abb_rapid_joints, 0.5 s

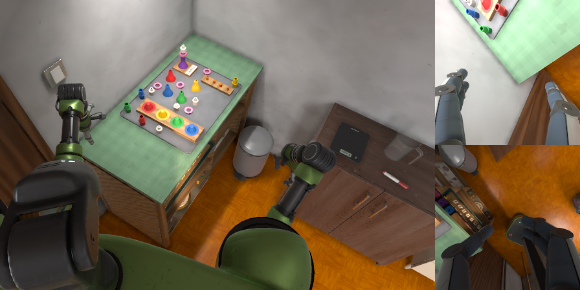R joints 32 16 110 38 -103 130, 516 -409 345, 1 0 -100, -82 -58 -1, 47, tips 0 -33 146, 12 31 147, -12 31 147. L joints 12 36 64 0 -111 0, 707 355 257, 47 10 -88, -86 -18 -48, 126, tips 0 75 145, 12 -74 147, -12 -74 147. Torso joints 830. Base. Camera -23 -109 1325, 54 -5 -84, 6 -99 9
T_ROB_R: MoveAbsJ [31.6,15.8,109.5,37.8,-103.3,129.5], vmax, fine, tool0;
T_ROB_R: g_MoveTo 47.3;
T_ROB_R: Set_thumb [0.0,-32.9,145.9];
T_ROB_R: Set_index [11.5,31.5,146.8];
T_ROB_R: Set_middle [-11.5,31.5,146.8];
T_ROB_L: MoveAbsJ [12.0,35.6,63.7,-0.3,-110.5,-0.1], vmax, fine, tool0;
T_ROB_L: g_MoveTo 126.1;
T_ROB_L: Set_thumb [0.0,75.2,145.4];
T_ROB_L: Set_index [11.5,-74.1,146.5];
T_ROB_L: Set_middle [-11.5,-74.1,146.5];
Set_torso [830.0];
Set_base [0.0,0.0,0.0];

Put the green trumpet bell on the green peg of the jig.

T_ROB_R: MoveAbsJ [31.6,15.8,109.5,37.7,-103.2,129.6], vmax, fine, tool0;
T_ROB_R: g_MoveTo 47.4;
T_ROB_R: Set_thumb [0.0,-32.9,146.0];
T_ROB_R: Set_index [11.5,31.8,146.9];
T_ROB_R: Set_middle [-11.5,31.8,146.9];
T_ROB_L: MoveAbsJ [12.0,35.7,63.5,-0.3,-110.4,-0.1], vmax, fine, tool0;
Set_base [65.4,-139.2,14.8];
